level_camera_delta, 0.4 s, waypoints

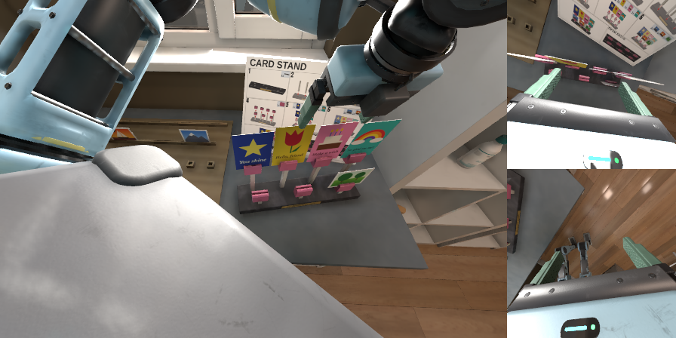R 362 196 -48, 0 100 1, 78 1 -62, 110. L 145 189 250, -4 92 38, 99 -1 12, 107. Base. Head 38 54. Camera 483, 0 81 59, 100 0 0

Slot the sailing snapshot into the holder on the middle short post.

R500500500500500500500 L361503551499503501499 B500500500
